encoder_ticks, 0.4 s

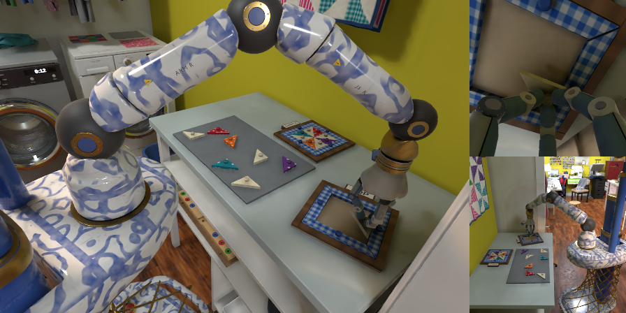R joints 43 52 -24 73 22 58 30, 380 -475 54, 1 0 -100, -16 -99 0, 9, tips 0 -13 146, 12 7 146, -10 6 146. Torso joints 505. Base. Camera -168 -445 520, 70 43 -57, 55 -83 4
2533,2643,1780,2883,2300,2713,2384,9,0,-13,146,12,7,146,-10,6,146,505,0,0,2048

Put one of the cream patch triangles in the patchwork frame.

2535,2655,1784,2886,2304,2698,2382,0,0,-9,144,6,4,143,-4,2,143,505,0,0,2048
